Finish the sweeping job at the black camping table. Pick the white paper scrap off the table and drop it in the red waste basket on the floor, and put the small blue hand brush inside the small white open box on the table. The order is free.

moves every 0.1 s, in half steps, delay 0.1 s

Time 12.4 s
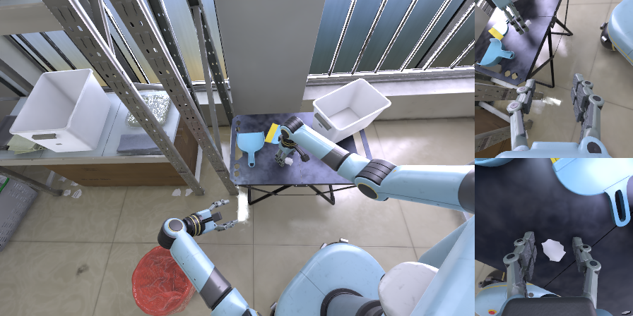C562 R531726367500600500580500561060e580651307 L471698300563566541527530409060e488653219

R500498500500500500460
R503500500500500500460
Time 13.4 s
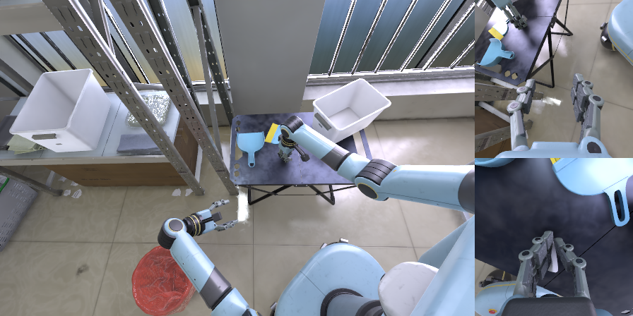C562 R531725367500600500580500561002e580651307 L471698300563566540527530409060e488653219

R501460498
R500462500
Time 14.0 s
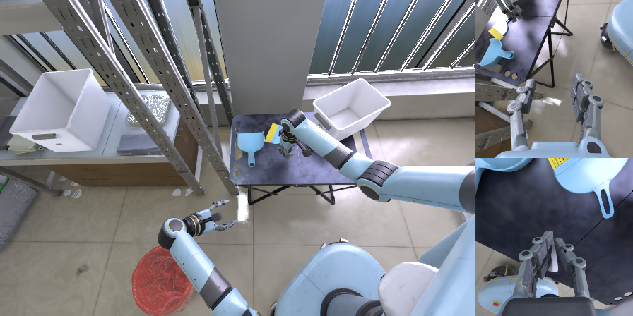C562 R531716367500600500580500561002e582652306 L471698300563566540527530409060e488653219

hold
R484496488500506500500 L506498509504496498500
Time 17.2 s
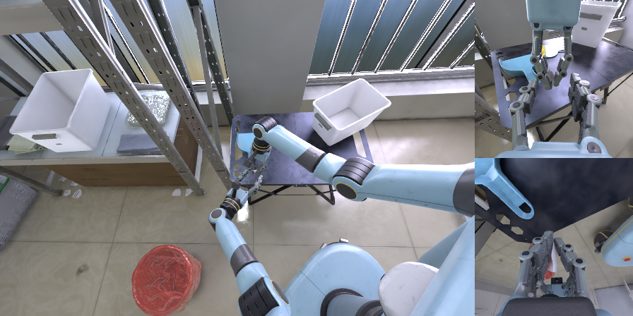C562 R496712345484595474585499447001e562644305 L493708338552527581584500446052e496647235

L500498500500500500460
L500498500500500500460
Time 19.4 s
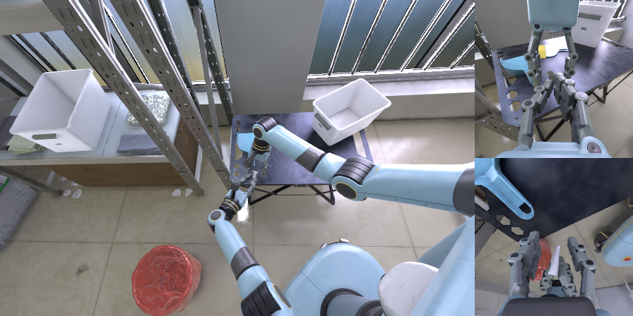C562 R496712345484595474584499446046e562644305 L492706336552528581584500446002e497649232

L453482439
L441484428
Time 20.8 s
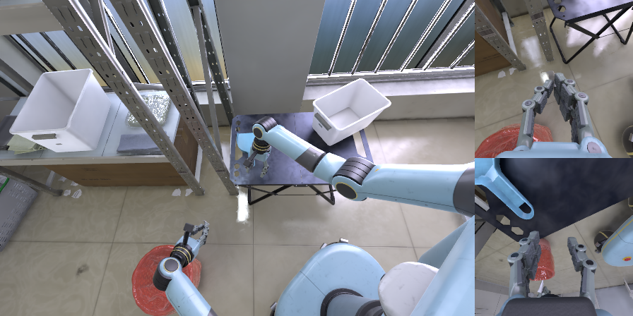C562 R496712345484595474584499446046e562644305 L442712288523572565592505462002e487658198

L424528435471488519500
L427530437471488519500
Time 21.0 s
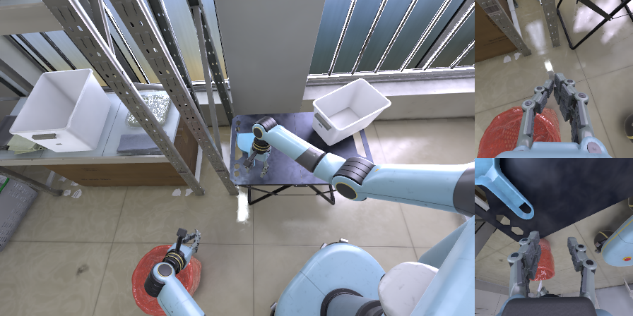C562 R496712345484595474584499446046e562644305 L434715281515580558593508465002e484657195

L429532438475490517500
L427538437481492513500
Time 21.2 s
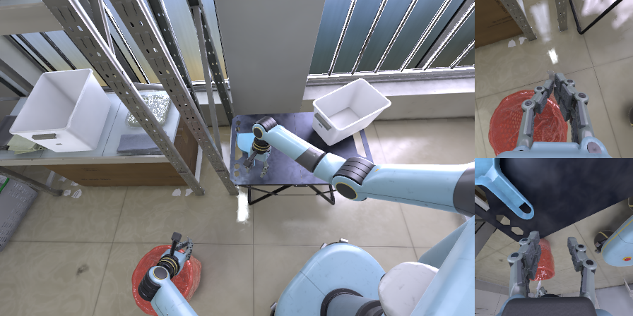C562 R496712345484595474584499446046e562644305 L426718275508586551594510468002e481656194

L425542436486494509500
L424544435490496507500
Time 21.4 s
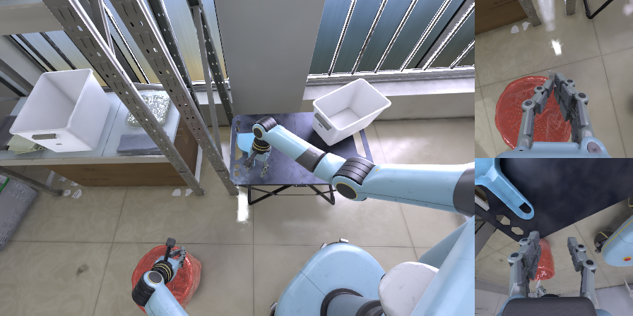C562 R496712345484595474584499446046e562644305 L419722268503589546594512469002e478655193

L427546434490496507500
L427550437489494509500
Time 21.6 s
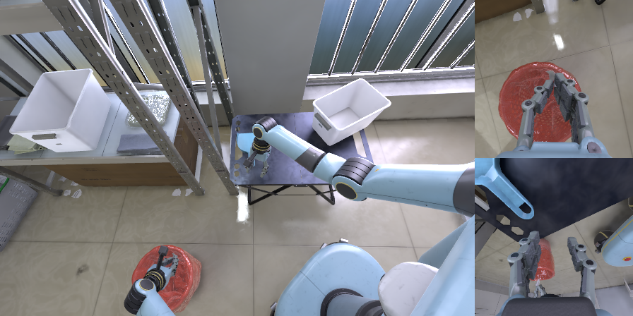C562 R496712345484595474584499446046e562644305 L411727262501590543594513470002e473653193

L435548443489494509500
L447542454489496509500
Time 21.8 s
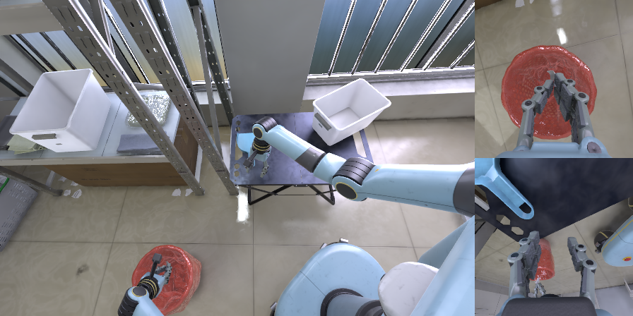C562 R496712345484595474584499446046e562644305 L403732255497592539595515471002e468650194

L460530466490496507500
L472522477
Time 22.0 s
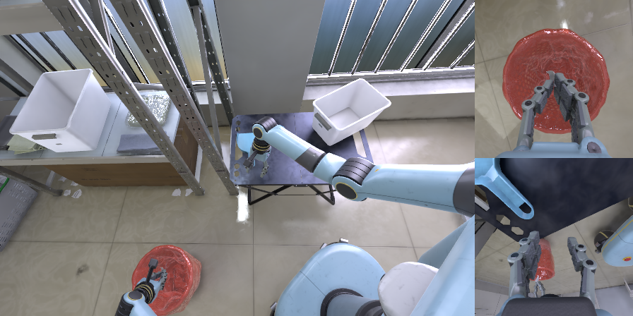C562 R496712345484595474584499446046e562644305 L398737251494593536595516472002e464647197

L483512485496498502540
L494504495499500502540
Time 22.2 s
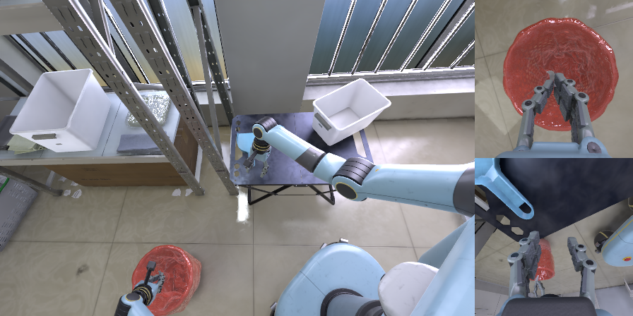C562 R496712345484595474584499446046e562644305 L395739248493594534595517473002e462644200

L500500500499500502540
L500500500500500500540
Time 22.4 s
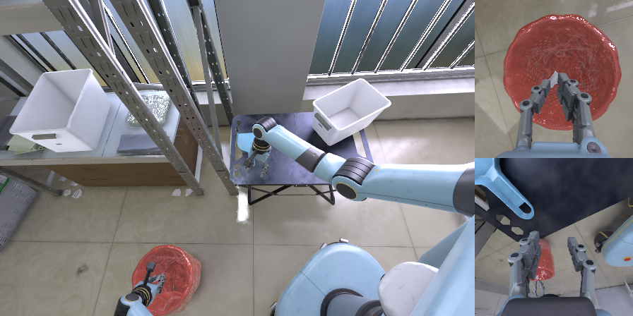C562 R496712345484595474584499446046e562644305 L395739248493594534595517473019e461643200

L500500500500500500530
L500498500
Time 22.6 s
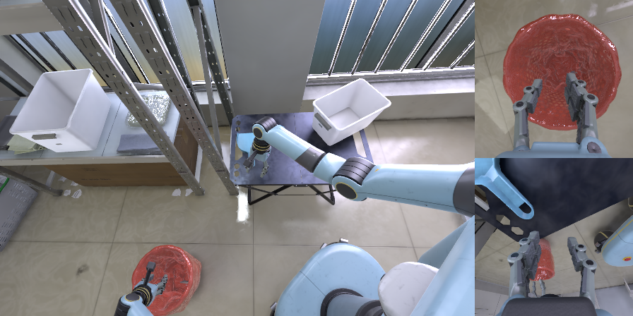C562 R496712345484595474584499446046e562644305 L395739248493594534595517473047e461643201

hold
hold
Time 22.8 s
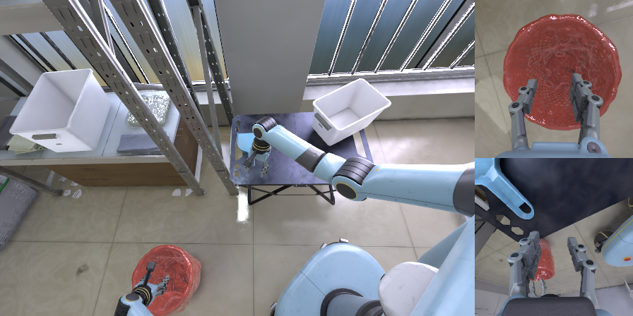C562 R496712345484595474584499446046e562644305 L395739248493594534595517473055e461643201

hold
hold
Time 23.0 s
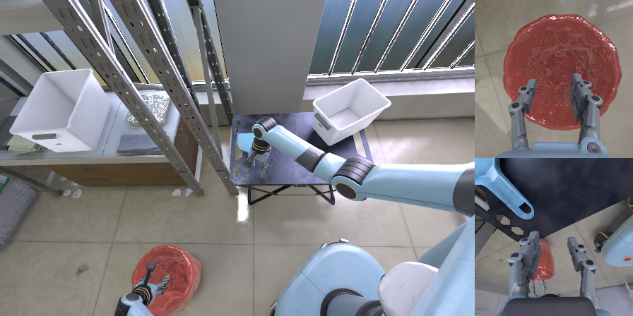C562 R496712345484595474584499446046e562644306 L395739248493594534595517473055e461643200

hold
hold
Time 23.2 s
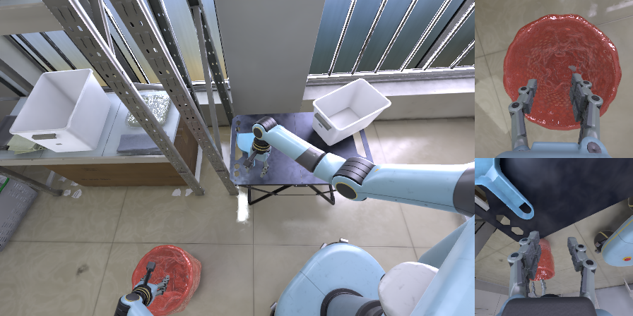C562 R496712345484595474584499446046e562644306 L395739248493594534595517473055e461643200

hold
hold
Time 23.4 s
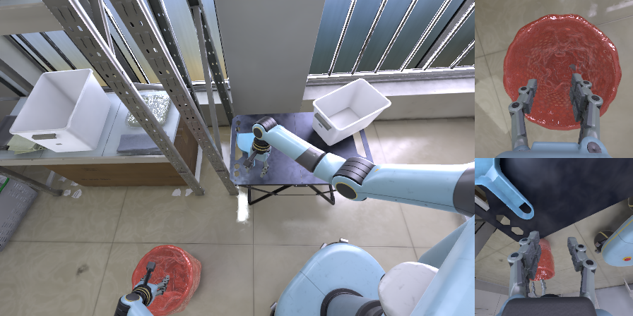C562 R496712345484595474584499446046e562644306 L395739248493594534595517473055e461643201

hold
hold
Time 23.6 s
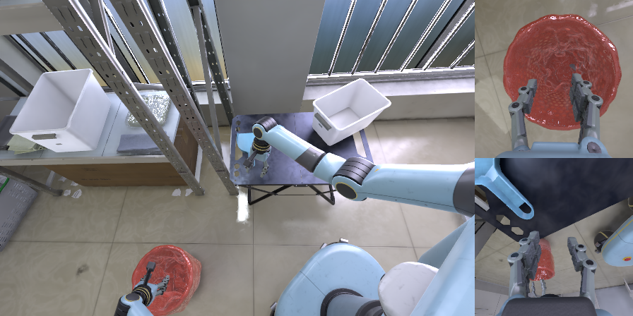C562 R496712345484595474584499446046e562644306 L395739248493594534595517473055e461643201

hold
R512498511503488502500 L503494500
R527498524506476502500 L505488496
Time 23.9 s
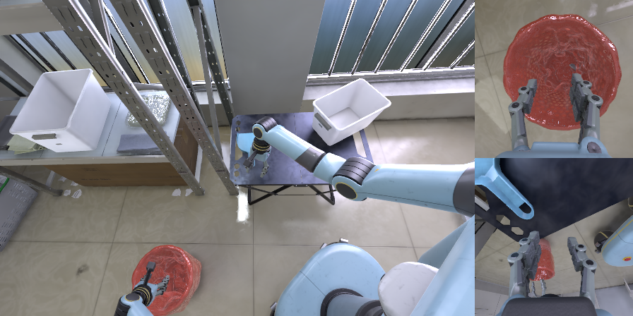C562 R496712345484595474585499447046e562644306 L395739248493594534595517473055e461643201

R544500542509466501500 L509482494
R554502554509458501500 L511478495
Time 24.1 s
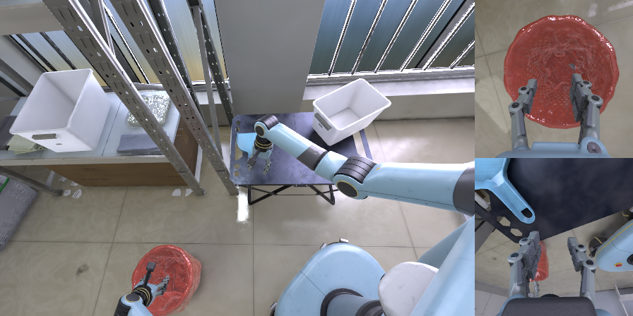C562 R500712348486596475590502456046e563644307 L396737248493594533595517473055e462645199

R558502557509452501500 L515476496
R553502553510446503500 L515474496
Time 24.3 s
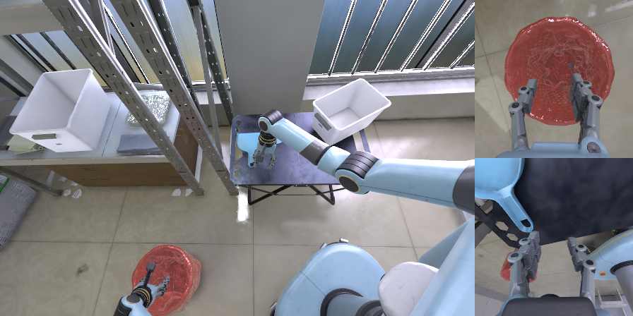C562 R506712354489596476596503471046e565643310 L397735247493594533595517473055e464647195

R549502548513442502500 L515474493
R546502549515440503500 L513472492
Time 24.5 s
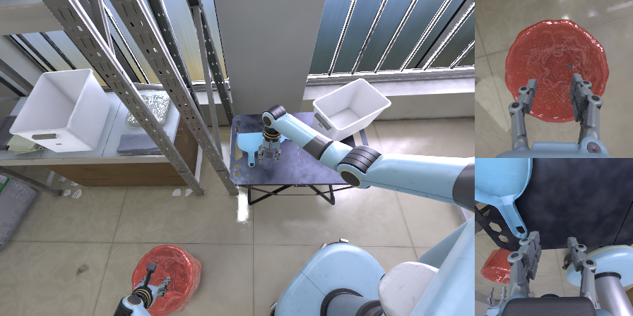C562 R511712360493597478599505491046e567642313 L398732247493594533595517473055e466648192

R551502552515438503500 L515474493
R556504556515438503500 L514474495
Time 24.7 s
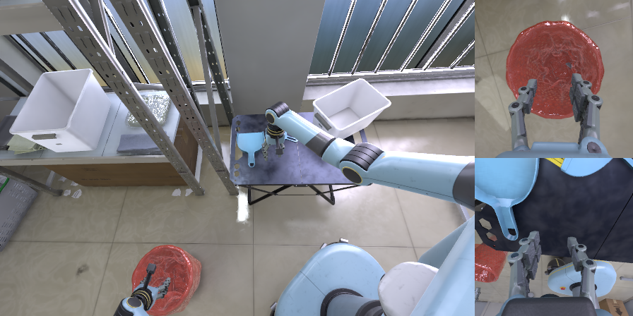C562 R516713365496598482599507514046e569642315 L400729246492594533595517473055e468649188

R560504561513438502500 L514474495
R560504561513438502500 L514472495
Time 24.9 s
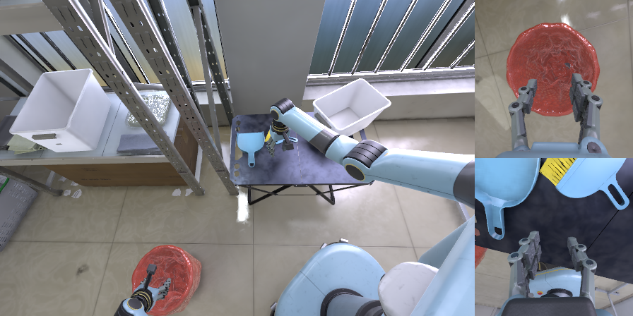C562 R522714371498599486593507536046e571641317 L401727246492594534595517473055e469650185

R559504562515440503500 L515474493
R558506557515442503500 L515474493
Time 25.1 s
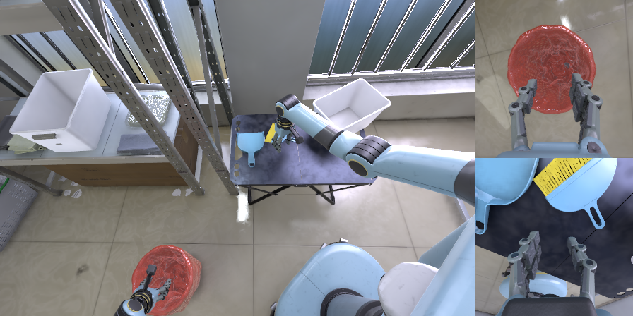C562 R529714377500600490583506556046e574641320 L403724245492594534595517473055e470651183

R548502550513448502500 L512478497
R539502541510458500500 L510482497
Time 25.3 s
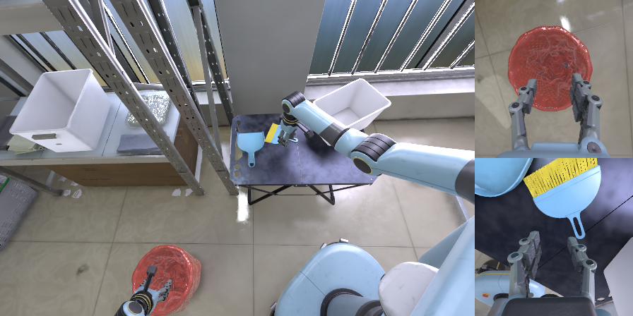C562 R534715383500600495569504572046e578641321 L404721245492594534595517472055e471651180

R528502530507470500500 L507486497
R519500519504480501500 L504490498
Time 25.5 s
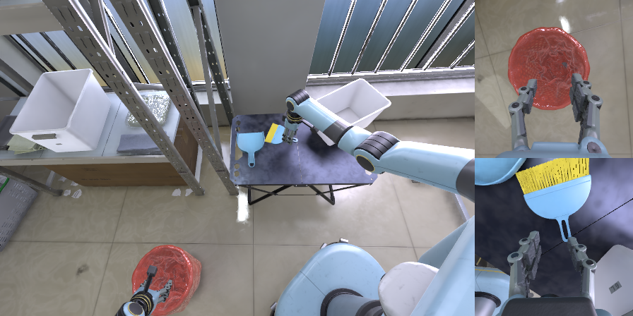C562 R538715387500600498559501581046e580641323 L405720244493594534595517473055e471651178

R510498510503490500500
R503500502
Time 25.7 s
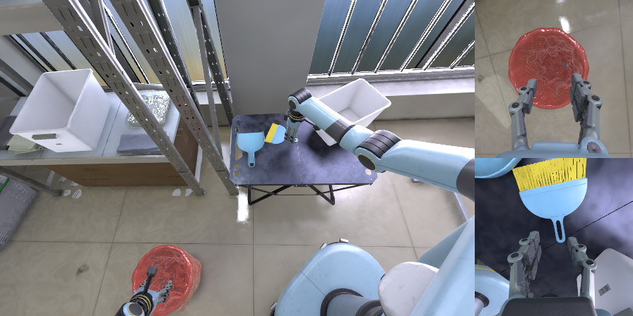C562 R540715389500600499554501584046e582641323 L405719244493594534595517472055e472651177

hold
hold
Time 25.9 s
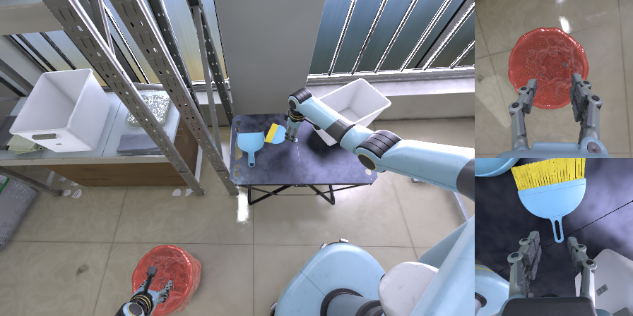C562 R540715389500600500553500585046e582641324 L405719244493594534595517472055e472651177

R500504503502496501500
R504512505503492500500
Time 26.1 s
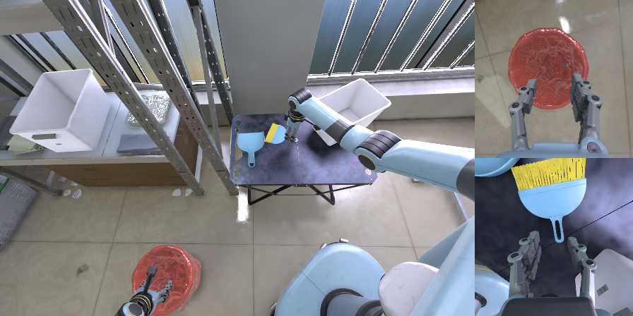C562 R540715389500600500553500585046e582641323 L405719244493594534595517472056e472651177

R505520506504488498500
R505524506506486499500
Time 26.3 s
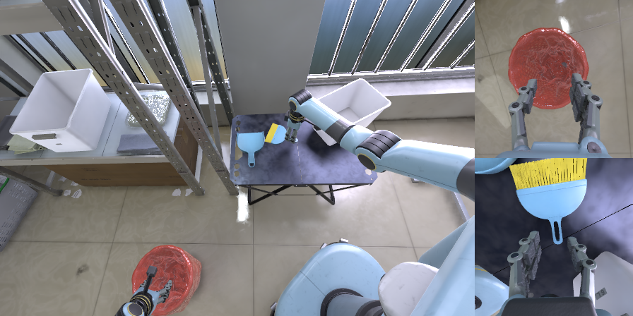C562 R540717390501600501550499587046e582640324 L405719244493594534595517472056e472651177

R504524505506488499500
R504524505504490498500
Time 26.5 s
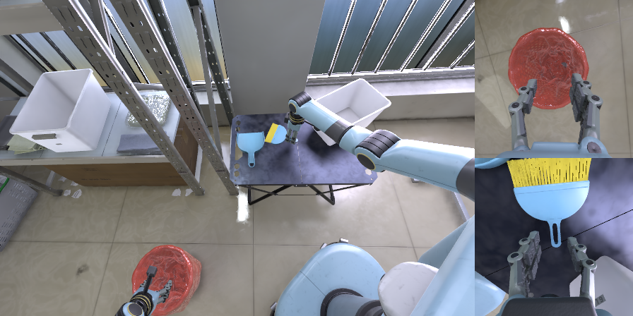C562 R541720390501600503545497589046e581640324 L405719244493594534595517472056e472651177

R501524506503494500500
R502524504
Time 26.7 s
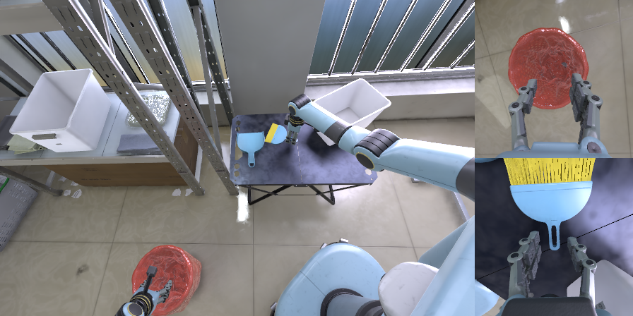C562 R541722391501600504542496590046e580640324 L405719244493594534595517472056e472651177

R502518501
R500510500
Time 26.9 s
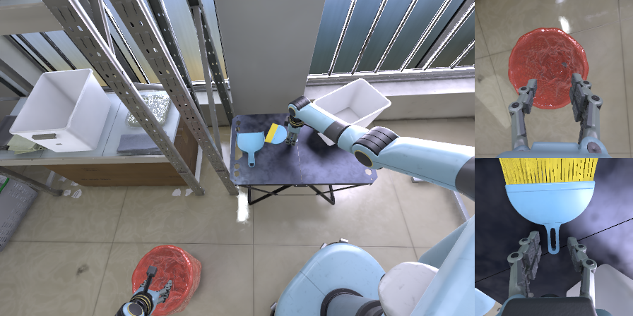C562 R541725391501600504542496591046e579638325 L405719244493594534595517472056e472651177

hold
hold
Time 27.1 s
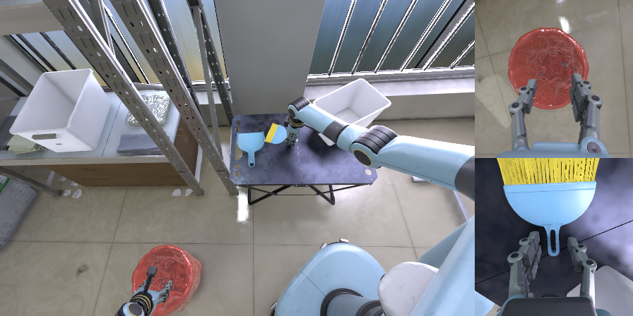C562 R541726391501600504542496591046e578638325 L405719244493594534595517472056e472651177

R500500500500500500460
R500500500500500500460
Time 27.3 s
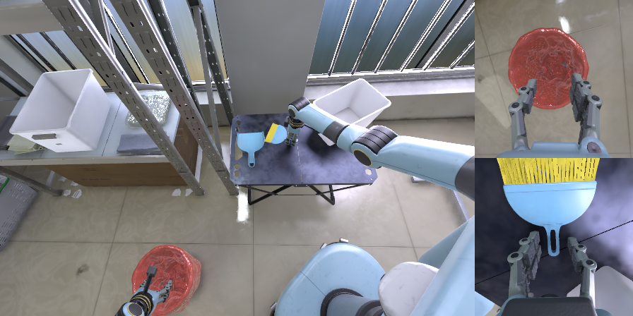C562 R541726391501600504542496591046e578638325 L405719244493594534595517472056e472651177

R500500500500500500460
R501500498500500500468
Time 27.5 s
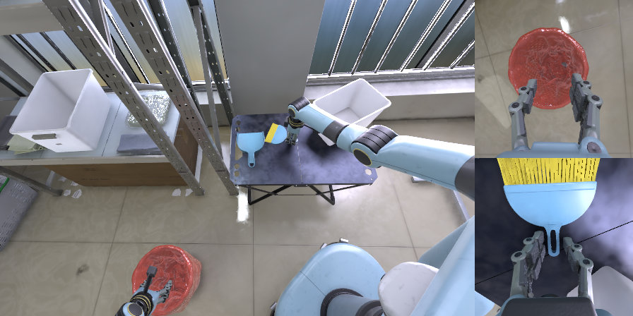C562 R541726391501600504542496591026e578637326 L405719244493594534595517472056e472651177

hold
hold
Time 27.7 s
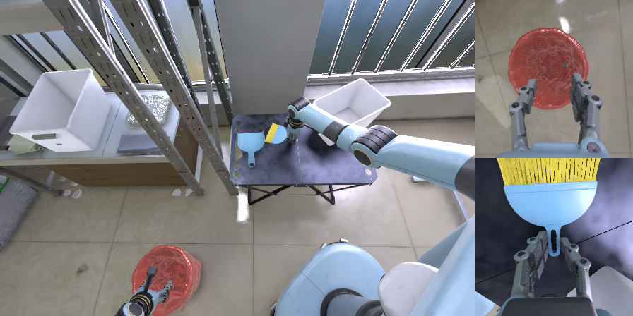C562 R541726391501600504542496591020e578637326 L405719244493594534595517472056e472651177

R500498500
R500492500
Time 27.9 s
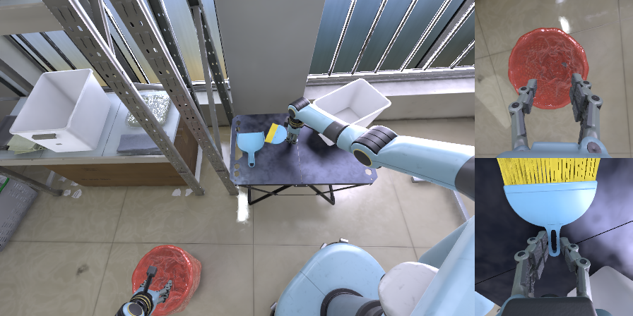C562 R541726391501600504542496591020e578638325 L405719244493594534595517472056e472651177

R500482500
R501470498
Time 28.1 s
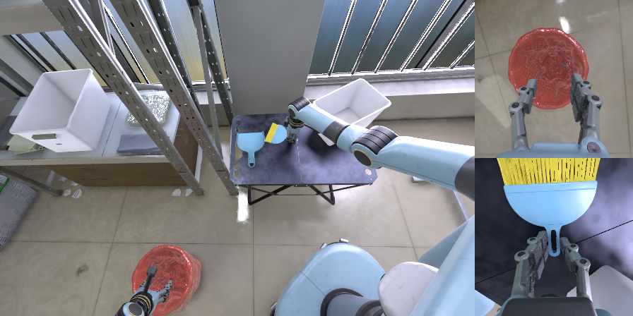C562 R541725391501600504542496591020e578638325 L405719244493594534595517472056e472651177

R500458500
R500452500
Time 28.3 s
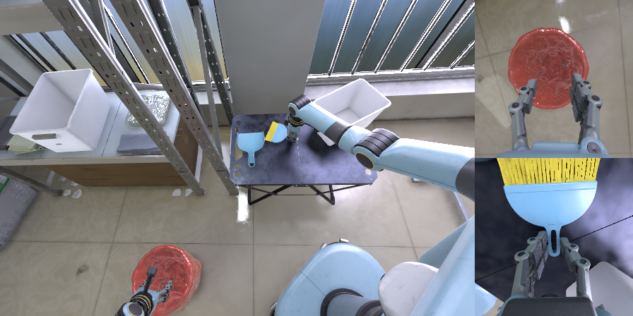C562 R541722391501600504542496591020e580639324 L405719244493594534595517472056e472651177

R500448500
R501458498
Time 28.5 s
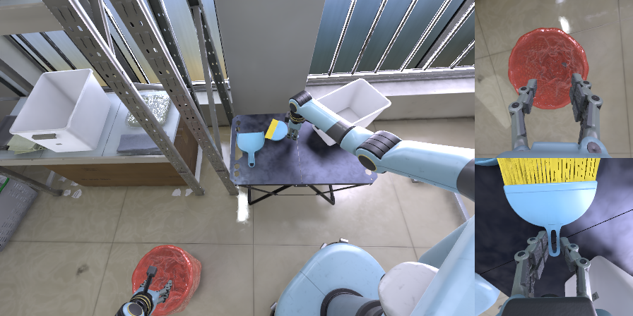C562 R541716391501600504542496591020e582641323 L405719244493594534595517472056e472651177

R500468500
R500484500
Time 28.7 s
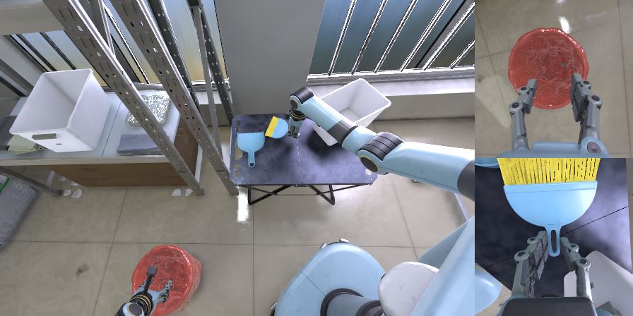C562 R541712391501600504542496591020e584642323 L405719244493594534595517472056e472651177

hold
hold
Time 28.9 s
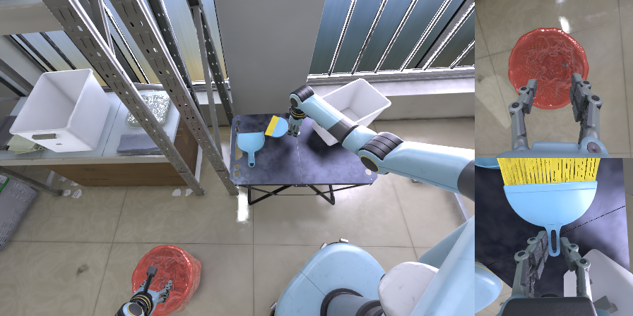C562 R541711391501600504542496591020e584642323 L405719244493594534595517472056e472651177

R504480501500494500500
R510458503501488498500
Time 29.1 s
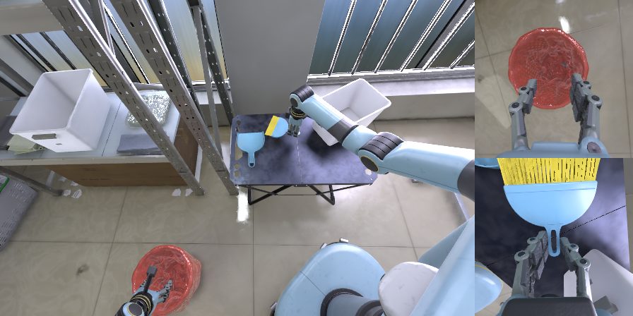C562 R541711391501600504542496591020e584642323 L405719244493594534595517472056e472651177

R518436503501482498500
R520426502500478497500
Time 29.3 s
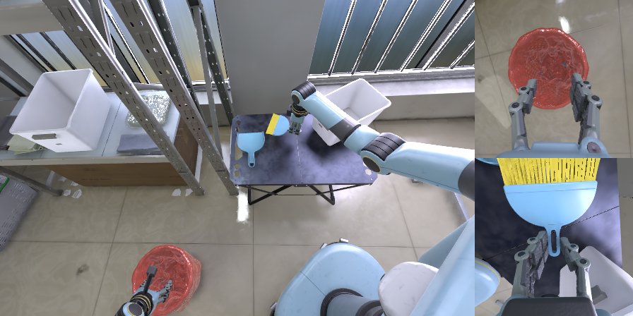C562 R542706391501600505537495593020e585643322 L405719244493594534595517472056e472651177

R524414505500474497500
R530408507498472496500
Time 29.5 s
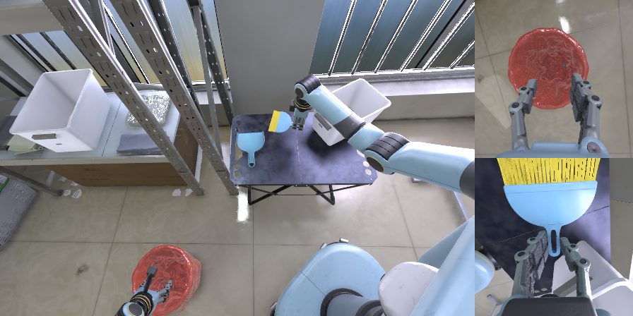C562 R545697392502600505529495596020e588643323 L405719244493594534595517472056e472651177

R543410509498472496500
R557418514499470494500
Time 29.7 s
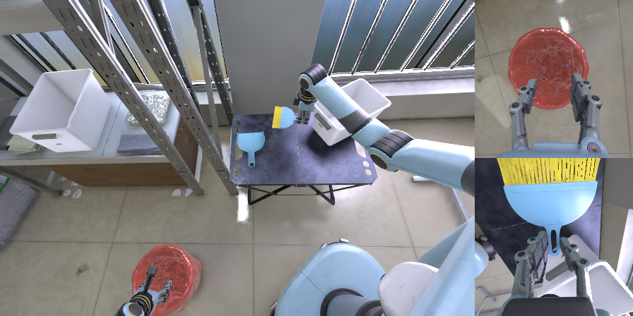C562 R548688393502600505519494598020e591642324 L405719244493594534595517472055e472651177

R573438518499466494500
R585456522499464494500
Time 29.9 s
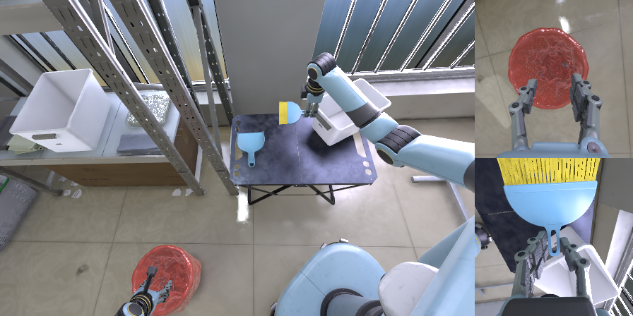C562 R554680394503600506508494599020e596641327 L405719244493594534595517472055e471651177

R594476524499466494500
R598488525499468494500
